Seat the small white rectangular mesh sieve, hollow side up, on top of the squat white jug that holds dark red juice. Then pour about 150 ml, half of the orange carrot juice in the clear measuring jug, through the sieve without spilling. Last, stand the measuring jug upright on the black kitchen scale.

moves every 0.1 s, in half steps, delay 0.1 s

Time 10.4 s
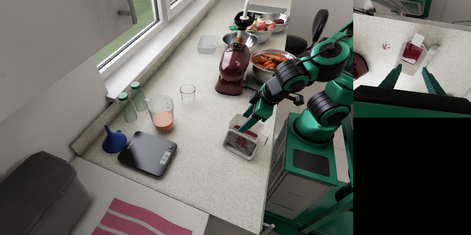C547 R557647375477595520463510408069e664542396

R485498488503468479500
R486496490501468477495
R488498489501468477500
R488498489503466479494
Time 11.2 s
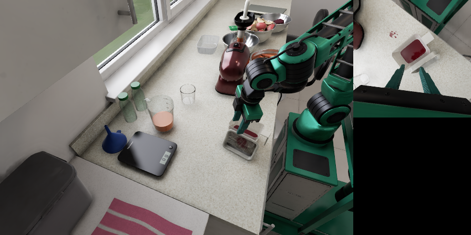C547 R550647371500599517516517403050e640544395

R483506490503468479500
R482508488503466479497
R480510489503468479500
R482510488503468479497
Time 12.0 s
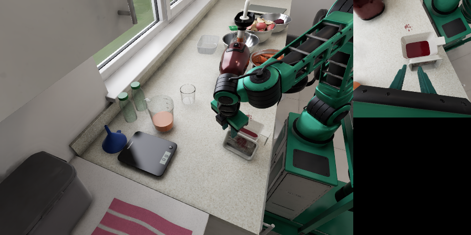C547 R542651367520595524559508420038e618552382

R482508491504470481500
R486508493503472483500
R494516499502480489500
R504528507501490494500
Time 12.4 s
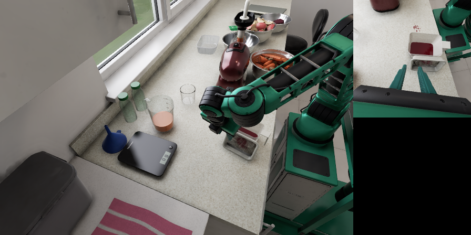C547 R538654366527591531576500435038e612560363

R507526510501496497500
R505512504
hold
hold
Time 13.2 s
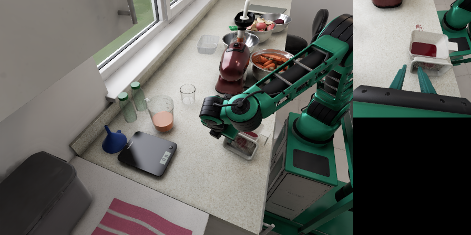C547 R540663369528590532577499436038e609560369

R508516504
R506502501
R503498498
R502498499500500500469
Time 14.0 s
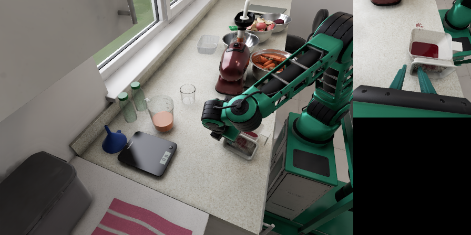C547 R541665370528590532577499436011e608560370

hold
hold
R503498501500500500496
hold
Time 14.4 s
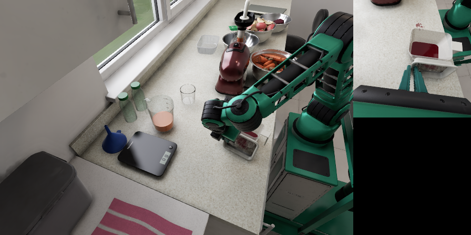C547 R541665370528590532577499436010e608560370

hold
R503498498
R502496496
R498484494496500505500
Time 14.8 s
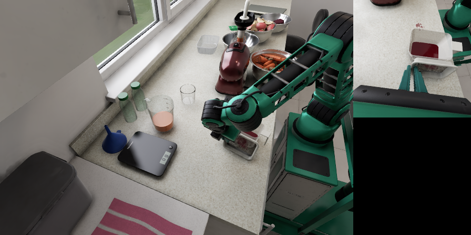C547 R541665370528590532577499436010e608560370

R494472492488502511500
R496466493481502515500
R496466493476500518500
R497466492471500522500
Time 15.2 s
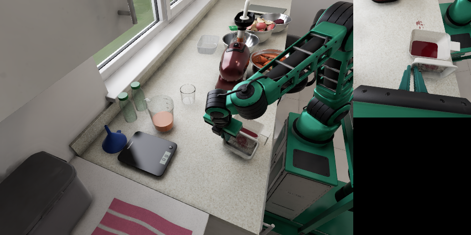C547 R540659368520595522577499436010e614554382

R498466494468500524500e553468589
R498468494466500525500e564470570
R500468493466500525500
R501468497465500526500
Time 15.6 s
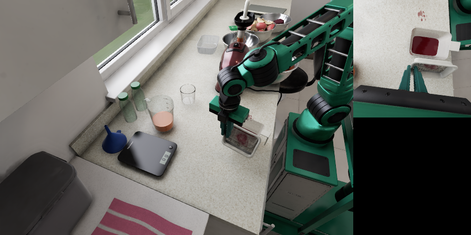C547 R539653367503600502577499436010e631546397

R504468502465500526500
R510474510466500525500
R513478520465500524500
R517478525465500524500
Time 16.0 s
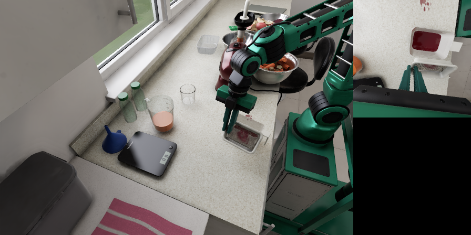C547 R540648369485597479577498437010e648543400

R518478526466500525500
R520478530468500524500
R521482534468500524500
R523492545475500520500
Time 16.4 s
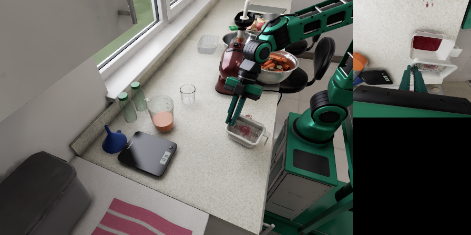C547 R543645375471587461578497437010e657542399

R528502556480500516500
R526508552485500510500
R521506541490500507500
R512504521495500503500
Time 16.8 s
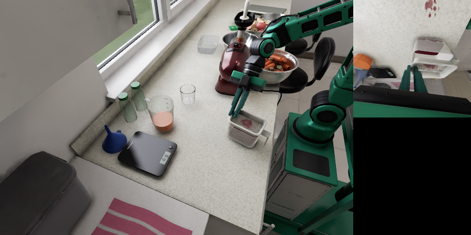C547 R548646385462578450578497437010e661542399

hold
hold
hold
hold
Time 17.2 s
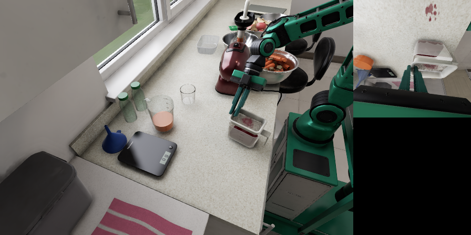C547 R549646386462577449578497437010e660542400

R503502501
R503506501499498498500
R503508501498498497500
R502508499
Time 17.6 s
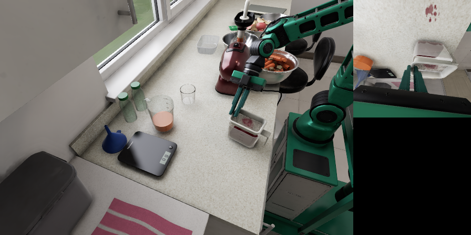C547 R549648387463577448578496438010e658542401

R502508499
R502510499
R503510501
R504508499
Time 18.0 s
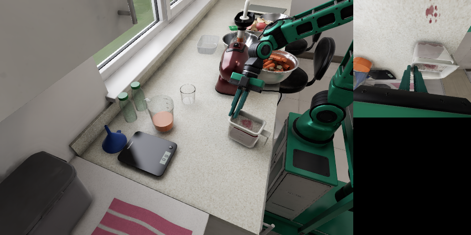C547 R549650387463577447578495438010e657542402

R502508499
R502508499
R502508499
R503508501
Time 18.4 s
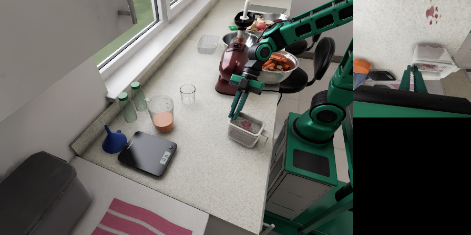C547 R549652387463577448578495438010e656542403

R502510499
R502508499
hold
R502498499
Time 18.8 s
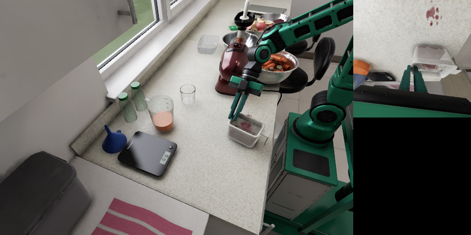C547 R549654386463577448578495438010e655542403

hold
hold
hold
hold
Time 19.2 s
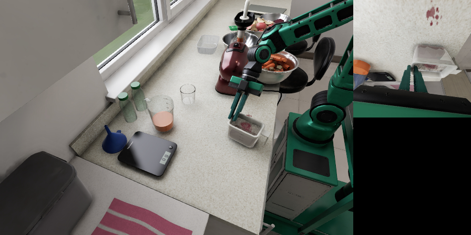C547 R549654386463577448578495438010e655542403

hold
R503498501500500500530
hold
hold
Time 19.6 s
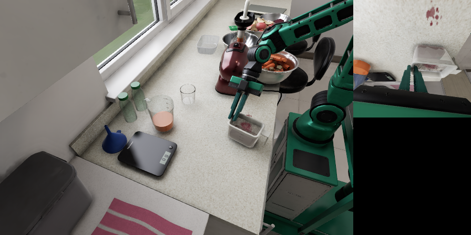C547 R549654387463577448578495438010e655542403

hold
hold
hold
hold
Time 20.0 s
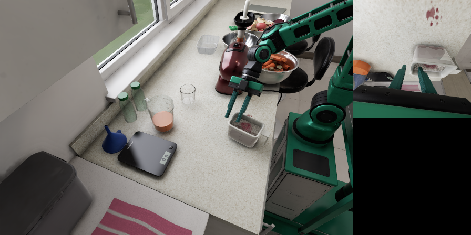C547 R549654387463577448578495438040e655542403

hold
R500472500
R494446502500504500500
R471434507502514499500
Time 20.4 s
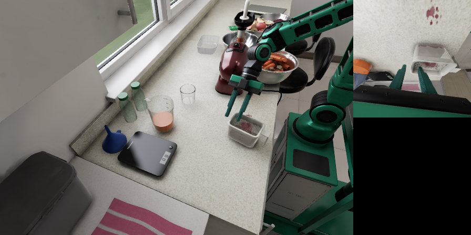C547 R548649387463577448578495437040e657542402

R447440514502526496500
R431452523505534497500
R425460529507538500503
R425468532511538505500
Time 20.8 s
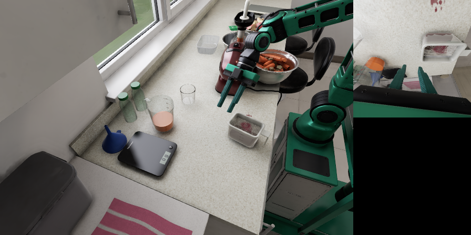C547 R535639391455579459562496422040e659542400

R430470533512538507500
R432470532514538507500
R433468533516538509500
R432470532517536510500
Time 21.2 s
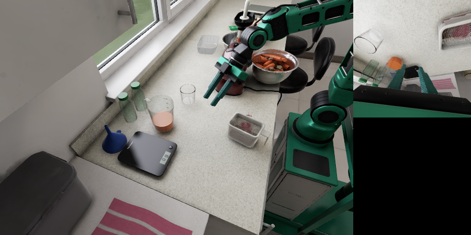C547 R522633397445580477543504410043e659542399

R435476532517536510500
R431480527518536509500
R432484524517538510503
R427492521513538508500
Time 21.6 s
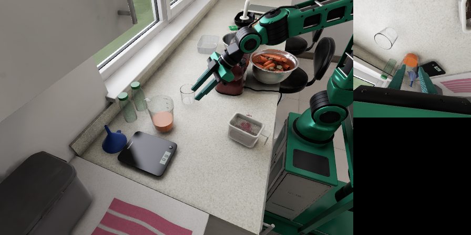C547 R506629404436577504515517403043e652542400

R422494517508538504500
R417500510499538498500
R422502507491536494500
R428508505483532490500
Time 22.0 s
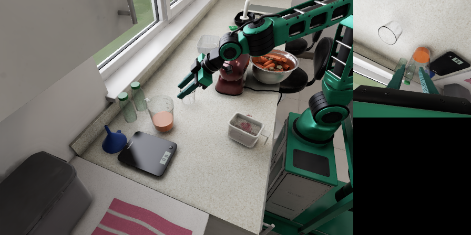C547 R489628407440578519489516402046e632546402

R433506504480530489500
R437504507479530487500
R435504508478530486503
R436504509481532486500
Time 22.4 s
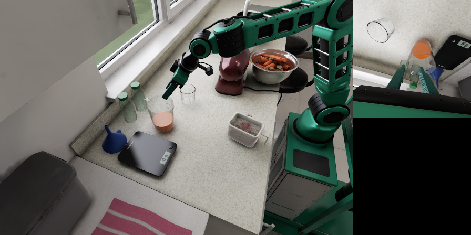C547 R477629408451585519472505404046e616551404

R435504511484532487500
R436506509488530489500
R440508514493530490500
R451514509498526494500
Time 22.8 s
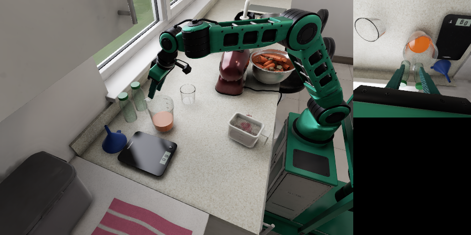C547 R462631411465592519449498414049e587569396

R463520506502520496500
R483510507502512499500
hold
R504498502
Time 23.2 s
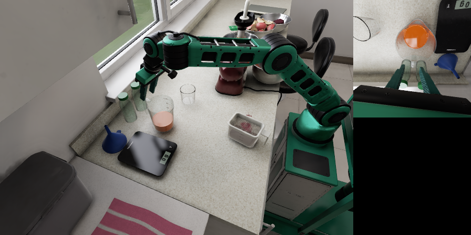C547 R456633412469592522441500419049e577579390

hold
R503504501
R494518502501494502500
R485540506501490502500
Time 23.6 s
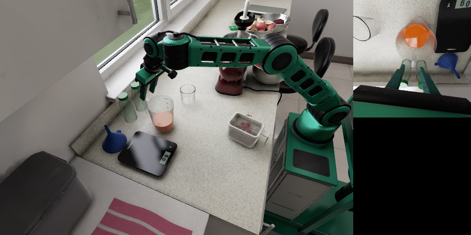C547 R456634412469592522441500419049e577579390

R478556510501490502500
R477562509500490500500
R478560510500492500500
R482556512
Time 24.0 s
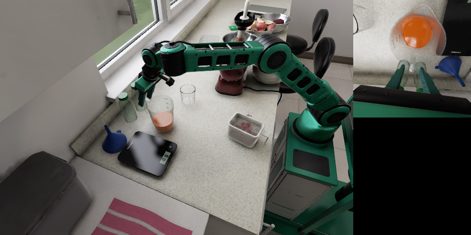C547 R451646414467592521447500415049e575581395

R487548509
R491534508
R495516503
R500506500
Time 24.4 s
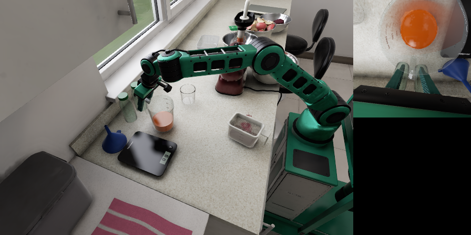C547 R447655416467592520448500415049e572584398

hold
R504498499501500502460
R504498499500500500460
R504498499500500500460
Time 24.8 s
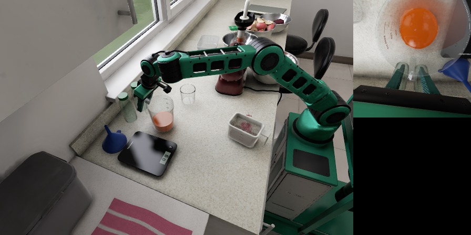C547 R447655416466592521448500415049e572585398

R504500499
R506498498500500500472
R504498499500500500500
R504498499
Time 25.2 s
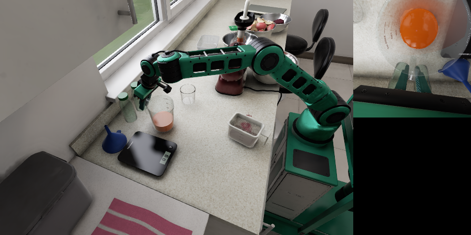C547 R447655416467592521448500414022e572585398

hold
hold
hold
hold
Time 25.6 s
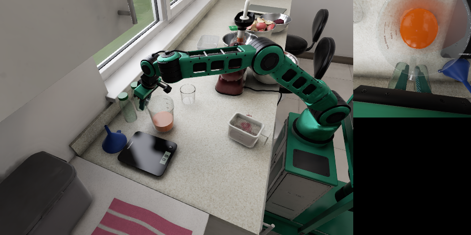C547 R447655416467592520448500414022e572585398

hold
hold
hold
R507498500
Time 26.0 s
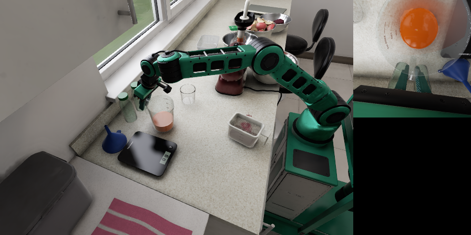C547 R447655416467592520448500414022e572585398

hold
hold
R503498501
R503496501
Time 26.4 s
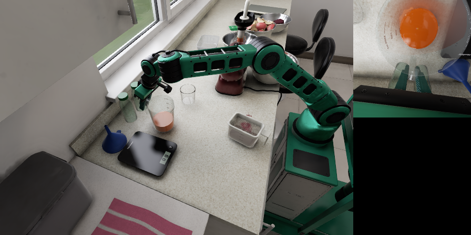C547 R448655416467592521448500415022e572584398

R504484499
R508472497500498500500
R512456492498496501500
R517450489496494501500
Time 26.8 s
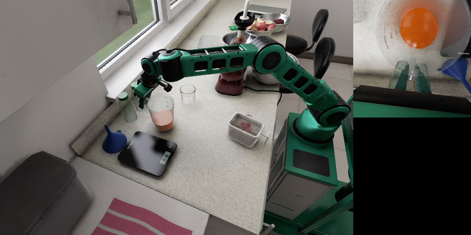C547 R448651415465591521450500414022e574583398

R528450476495488503500
R535464466493482504500
R540472456493474507500
R540480449493470507500
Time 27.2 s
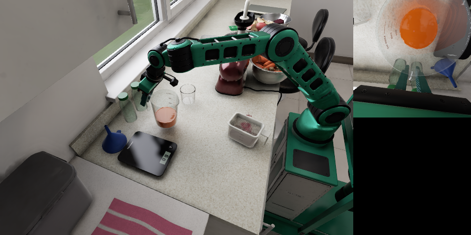C547 R453644409458590514461496408022e584572403

R538482443493466507500
R536480439493464507500
R531482443493464507500
R528482442495464506500e509498542
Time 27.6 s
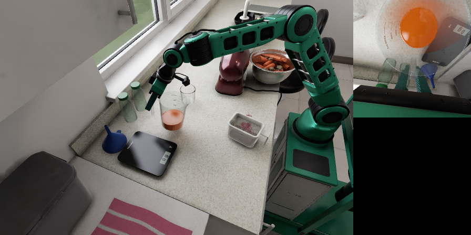C547 R458641399450587502481491402022e594564410

R527482443493462504500
R526482446493462504500
R527482450492462506500
R527482450493462507500
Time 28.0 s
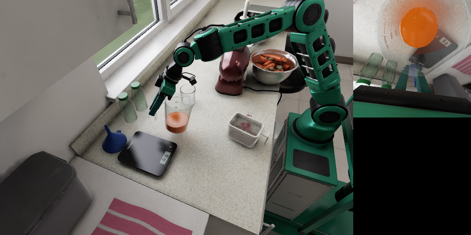C547 R463639387447583485507487401022e602560416

R526482456495464506500
R528480457495462506500
R532482461493462504500
R534482465492464506500
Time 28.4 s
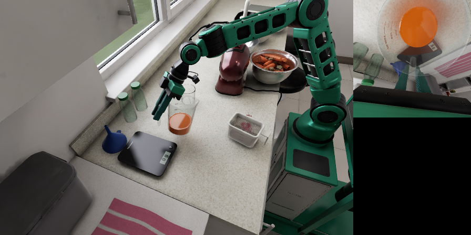C547 R469635377448578466536484408022e607558423

R539482464492464506500
R542480466493464507500
R551480468491464508500
R561480468490464510500
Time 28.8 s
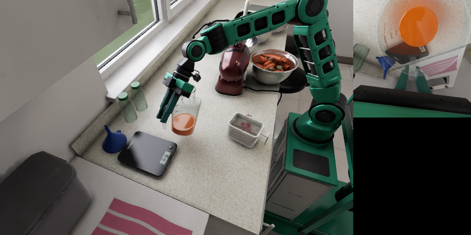C547 R476633371453574451557483419022e609558428

R574480467490466510500
R585478464491468511500
R594478460489472512500
R596480459491478511500
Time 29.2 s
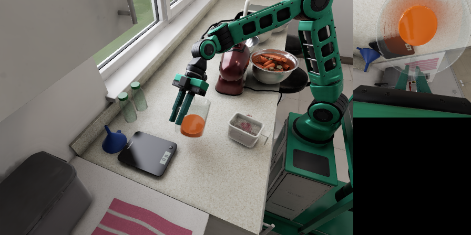C547 R491630363459565436575483436022e616557433

R595482455492484510500
R594482450492490510500
R591484448492492510500
R591484448495492511500
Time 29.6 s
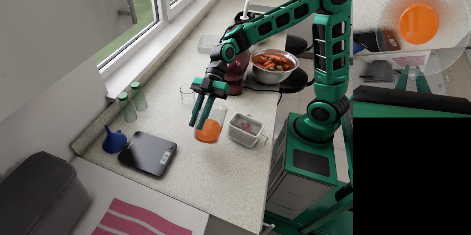C547 R509627354460556427582486444022e628551430

R588484445495492511500e532486476
R586484442495490511500
R585484440495486511500
R582482439496484512500
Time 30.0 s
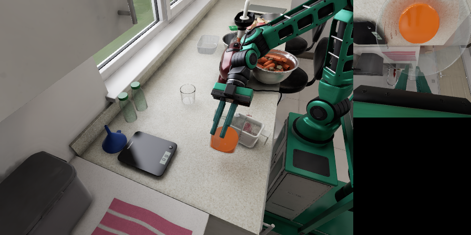C547 R528624340461548422587491451022e643544415

R575480447495482513500
R570480453495480513500
R557480471492480513500
R546482486488484511500
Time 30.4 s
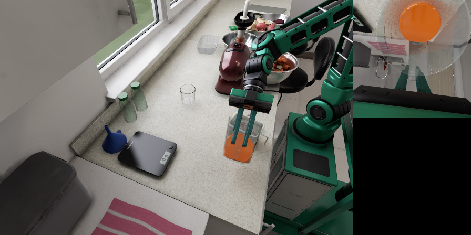C547 R542621331467541415593498463022e647543407

R530484501486490507500
R521486510487494506500
R512488514489498505500
R511490512493500504500
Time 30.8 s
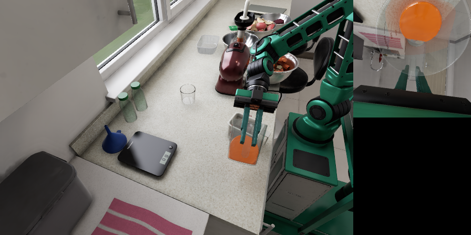C547 R545620331469531410594499467022e645544412

hold
hold
hold
hold
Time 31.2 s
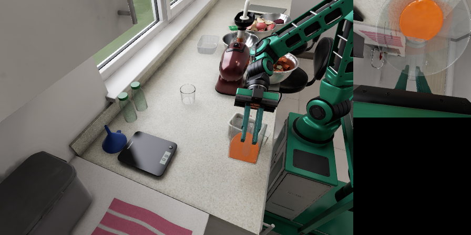C547 R546619332469529410594500467022e645544414

hold
hold
hold
hold
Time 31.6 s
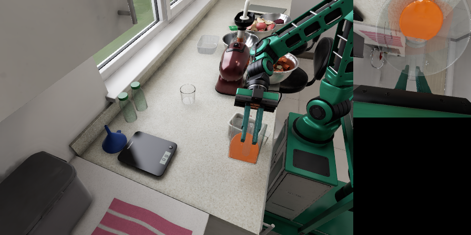C547 R546619332469529410594500467022e645544414

hold
hold
hold
hold
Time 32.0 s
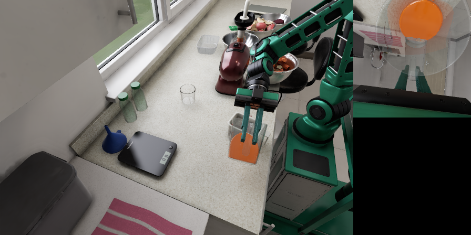C547 R546619332469529410594500467022e645544414

hold
hold
hold
R506492508497498502500
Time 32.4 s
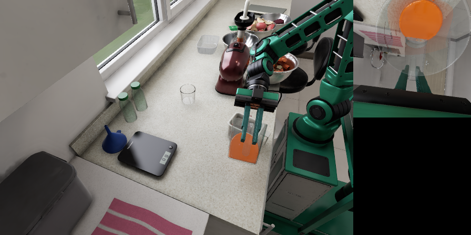C547 R546619332469529410594500467022e645544414

R507488514493498504500
R509486520489500505500
R513484515489500505500
R511482517487500506500e463524581
